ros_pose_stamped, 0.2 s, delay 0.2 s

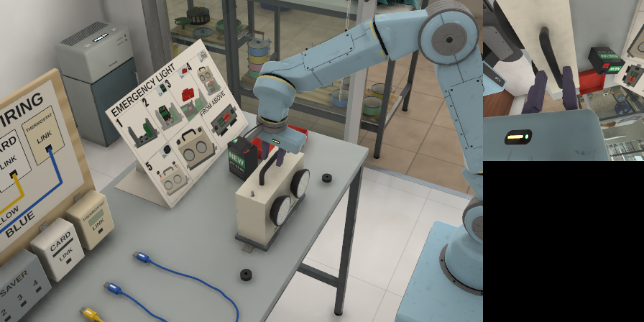R 550 106 198, 13 1 -99, 99 0 13, 27. Camera 115 893 928, 42 -65 -64, -86 -51 -4
pose: {position: {x: 0.5499, y: 0.1060, z: 0.1978}, orientation: {x: 0.707, y: 0.704, z: 0.048, w: 0.042}}
gripper: {position: 0.0267}

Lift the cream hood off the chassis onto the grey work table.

pose: {position: {x: 0.5469, y: 0.1056, z: 0.1773}, orientation: {x: 0.707, y: 0.704, z: 0.048, w: 0.042}}
